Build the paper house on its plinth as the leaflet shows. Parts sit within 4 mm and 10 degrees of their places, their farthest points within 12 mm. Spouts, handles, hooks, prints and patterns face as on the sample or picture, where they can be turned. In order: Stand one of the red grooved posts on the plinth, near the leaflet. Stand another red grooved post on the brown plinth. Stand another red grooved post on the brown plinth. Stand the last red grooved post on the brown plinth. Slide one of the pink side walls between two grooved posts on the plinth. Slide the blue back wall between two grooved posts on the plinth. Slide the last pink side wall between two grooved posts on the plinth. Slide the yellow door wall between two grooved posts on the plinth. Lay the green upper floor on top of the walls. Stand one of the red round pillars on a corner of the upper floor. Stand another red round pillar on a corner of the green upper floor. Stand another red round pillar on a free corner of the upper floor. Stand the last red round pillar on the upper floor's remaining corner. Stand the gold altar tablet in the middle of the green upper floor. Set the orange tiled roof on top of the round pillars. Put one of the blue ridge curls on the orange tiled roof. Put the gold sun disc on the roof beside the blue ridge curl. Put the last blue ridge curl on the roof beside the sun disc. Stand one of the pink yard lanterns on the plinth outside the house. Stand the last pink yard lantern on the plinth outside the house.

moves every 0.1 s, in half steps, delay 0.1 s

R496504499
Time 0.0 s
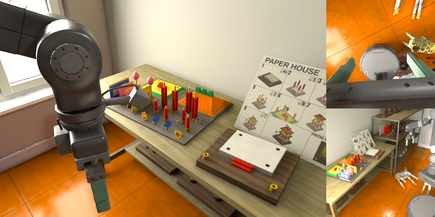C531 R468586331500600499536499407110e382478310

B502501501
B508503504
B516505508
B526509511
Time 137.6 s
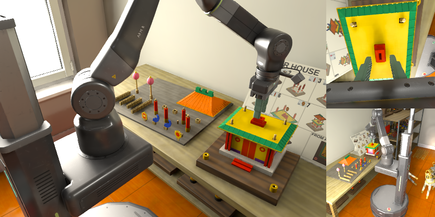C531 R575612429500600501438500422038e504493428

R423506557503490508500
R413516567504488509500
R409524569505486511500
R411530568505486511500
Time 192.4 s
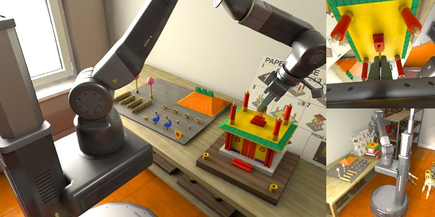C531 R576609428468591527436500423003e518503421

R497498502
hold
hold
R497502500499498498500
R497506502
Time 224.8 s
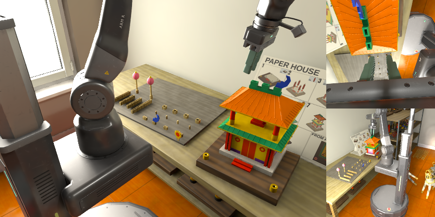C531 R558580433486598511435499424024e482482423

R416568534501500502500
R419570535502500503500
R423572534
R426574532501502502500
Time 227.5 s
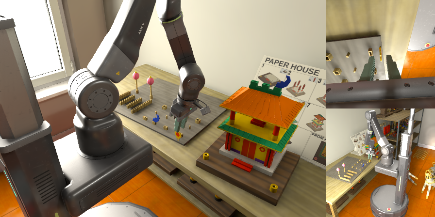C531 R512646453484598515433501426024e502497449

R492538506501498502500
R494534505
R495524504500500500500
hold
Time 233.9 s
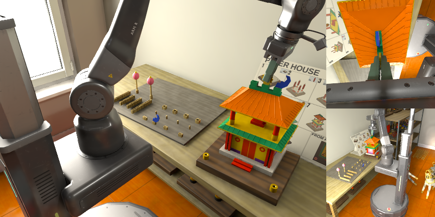C531 R576584428484598513436500423003e501490423

hold
hold
R497506500500500500516
R497504500
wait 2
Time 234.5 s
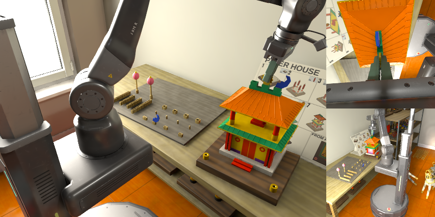C531 R576584428484598514436500423003e501490423

hold
hold
hold
hold
R497484502
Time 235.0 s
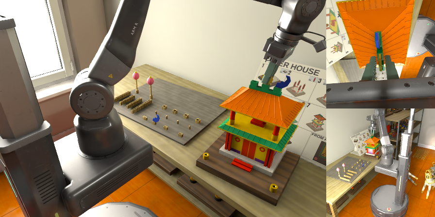C531 R576585428483598513436500423019e501490423

R497468502500500500506
R497446500
R496436501
R480448510
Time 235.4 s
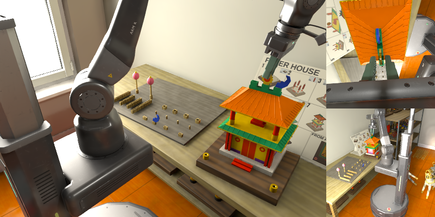C531 R576577428484598513436500423025e498489422

R462476523501500502500
R440504537502500503500
R423528547504500505500
R413544551504500505500
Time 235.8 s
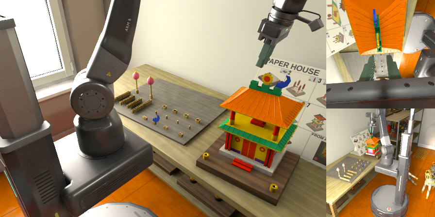C531 R569573433482597514436500423025e492486423

R413550551504500505500
R415554550506500505500
R415556550506500505500
R417558549504502505500
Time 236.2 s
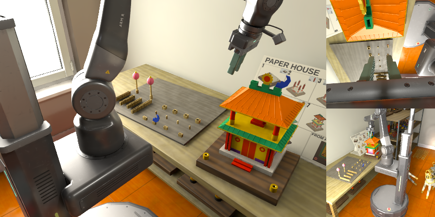C531 R549585445478596518436500423025e481482425

R420560549504500505500
R420562549504500505500
R421562548505500504500
R420564546505500504500
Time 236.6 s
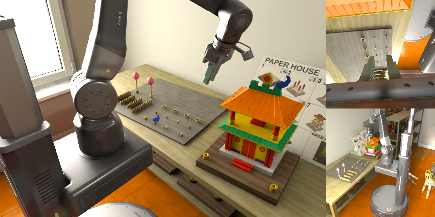C531 R534597454475595520436499423025e479481428

R422564545505500504500
R423566547504502505500
R424568546504502505500
R426570544504500505500
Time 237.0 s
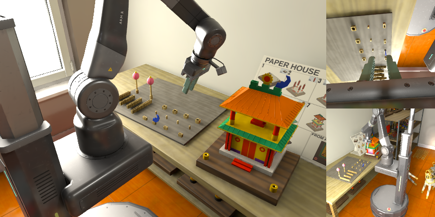C531 R516613465472593523435500424025e480483436

R428570543505500504500
R429572542505500504500
R431574541505500504500
R438574538504500505500
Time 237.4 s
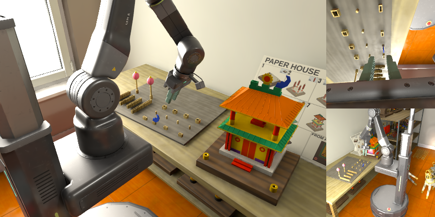C531 R502626474470592525435500424025e484487446

R450570530
R467556519504500502500
R484536509
R494516502
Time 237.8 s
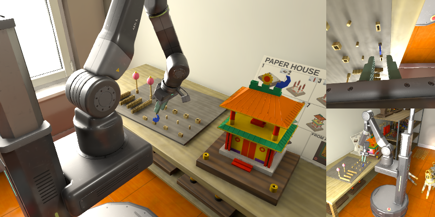C531 R491642481468591527435500424025e492498461

R497504500
hold
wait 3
R502500499
hold
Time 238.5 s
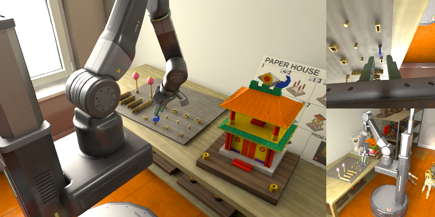C531 R491644481468591528435500424025e492498462

hold
R500498497
hold
hold
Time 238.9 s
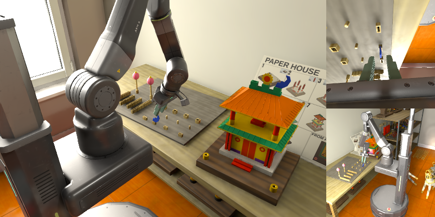C531 R492644480468591528435500424025e493498462

R494508502500502500500
R491520504
R487534509
R484544512
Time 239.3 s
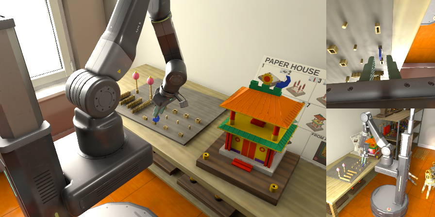C531 R490648482468591528435500424025e495502465

R485538511
R490526507
R494512502
hold
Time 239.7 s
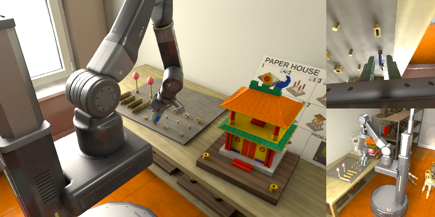C531 R488654483468591528435500424025e498507470

hold
R500498500500500500476
hold
hold
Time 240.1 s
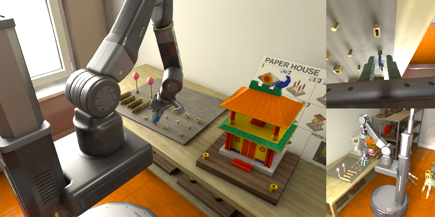C531 R488654484468591528435500424025e498507471

hold
hold
hold
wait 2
R499486498
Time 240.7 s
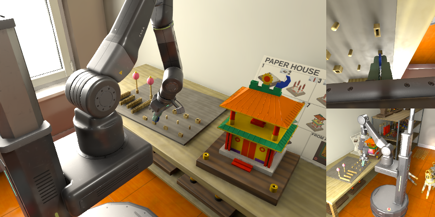C531 R488654484468591528435500424003e498507471

R500470497
R505446494501492494500
R515430489503482490500
R524426485503474488500
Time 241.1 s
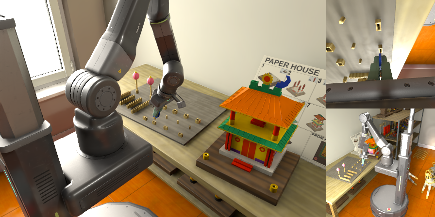C531 R489646483469591527438502422003e493501467

R530434480504470485500
R532442479503466483500
R532446479503466483500
R533450481504466485500
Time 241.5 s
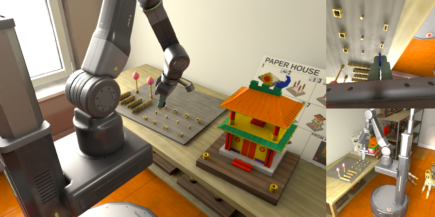C531 R495632479473594523458510410003e483490454

R532452479504464485500
R532454479502464486500
R531456482501466484500
R533458481501466484500
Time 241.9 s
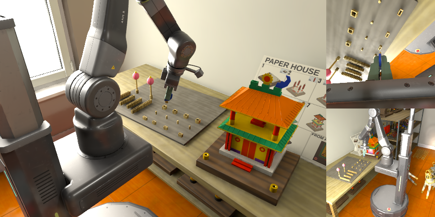C531 R503621474479596518487516402003e475483442

R532458479501464487500
R532458479501464487500
R530460480501464487500
R530460480499464488500
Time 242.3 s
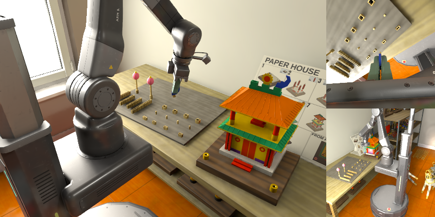C531 R510612470485598514515516403003e470480435

R532462479499464488500
R532462479498464487500
R532462479496464488500
R532462479497464490500
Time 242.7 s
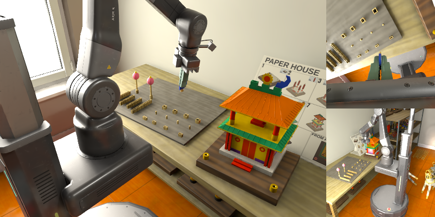C531 R517604466490599509542512410003e466479431

R533464481497464490500
R533464481496464491500
R530466480496464491500
R532466479496464491500
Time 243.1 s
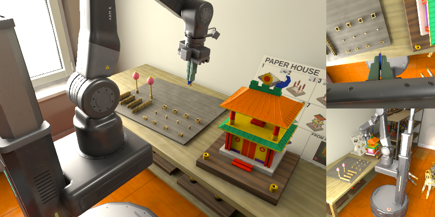C531 R524596461495600505565507424003e464478427

R532466479496464491500
R533466481494464492500
R533468481494462492500
R530468480492462493500
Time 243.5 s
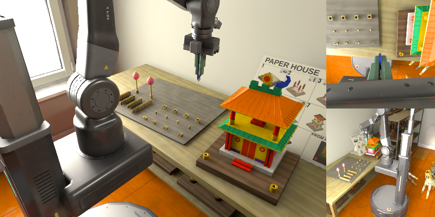C531 R531589457500600500584500445003e462477425

R530468480492464493500
R532468479491464492500
R532470479492464493500
R532470479491464494500
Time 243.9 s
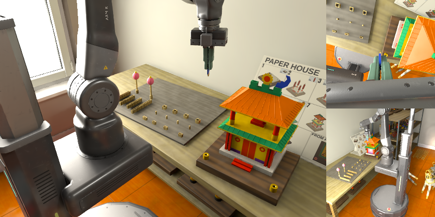C531 R538582453506600496595493470003e462477424

R533470481491464494500
R531472482491464494500
R532472479489464495500
R531474478489464495500
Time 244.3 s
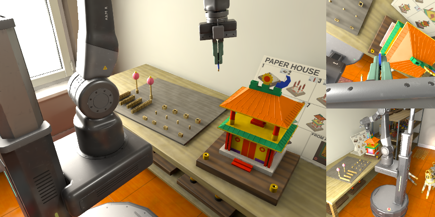C531 R545576449511599491599488497003e462477423

R532476479489464495500
R531476482488464497500
R531478482488464497500
R532478479488464497500
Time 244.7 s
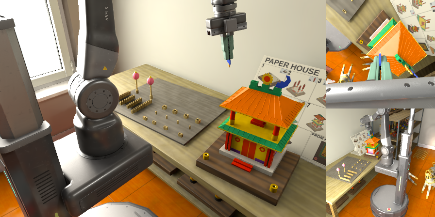C531 R552571444517598486596487524003e463477423

R532480479486464498500
R532482479486464498500
R530486480487466499500
R530490480484466499500
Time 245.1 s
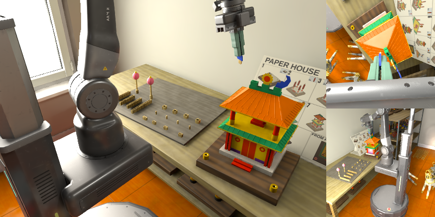C531 R558568441521596483587489547003e465478424

R531494482484466499500
R532502479484466499500
R530512480486466501500
R524534485488472501500
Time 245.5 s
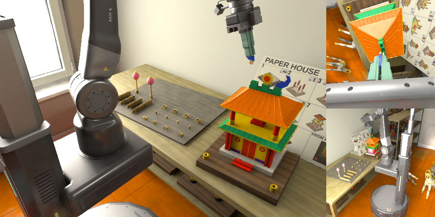C531 R566568436527594478571497571003e469479425

R516548488490480500500
R508548494
R500536497
R497518500
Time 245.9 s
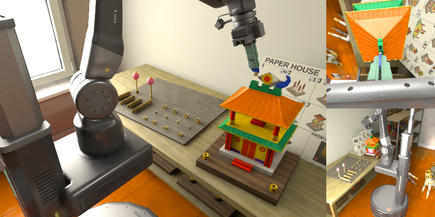C531 R569578434529593476564500577003e474480427

hold
hold
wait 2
R500502500
R500506500
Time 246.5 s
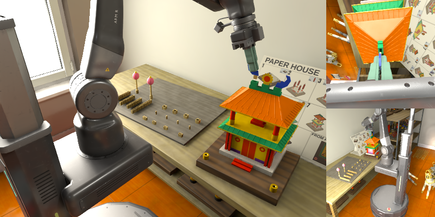C531 R569579434529593476564500577003e474480427

R498508501
R498508501
R497508500
R499510498
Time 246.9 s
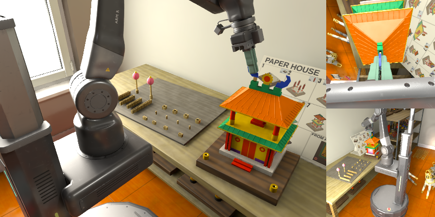C531 R569580435529593476564500577003e475480428

R499510498
R497510500
R497510500
R497512500
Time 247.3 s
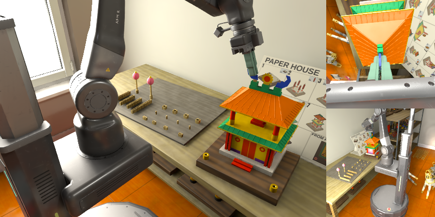C531 R569582434529593476564500577003e476481428

R497514500500500500500
R497514500
R497512500
hold
